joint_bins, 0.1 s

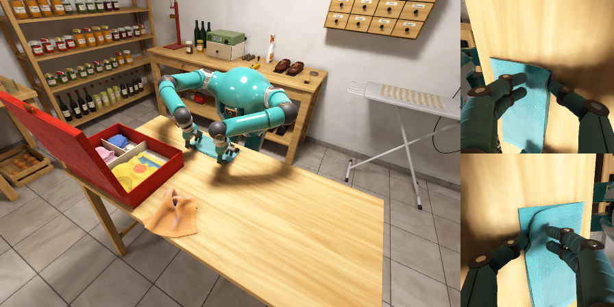R joints 130 36 -90 70 124 -101 -117, 490 -25 36, -42 -10 -90, -91 5 42, 24, tips 0 -21 145, 12 20 147, -12 20 147. L joints 129 61 -96 85 -54 95 47, 493 168 32, -43 -4 -90, 90 -1 -43, 30, tips 0 25 146, 12 -22 147, -12 -22 147. Torso joints 326. Base. Camera 1203 565 714, -69 -36 -63, -50 86 5

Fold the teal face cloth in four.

129 128 125 126 130 129 126 53 128 128 128 128 128 128 128 128 128 128 128 128 128 128 128 128 53 128 128 128 128 128 128 128 128 128 129 128 128 128
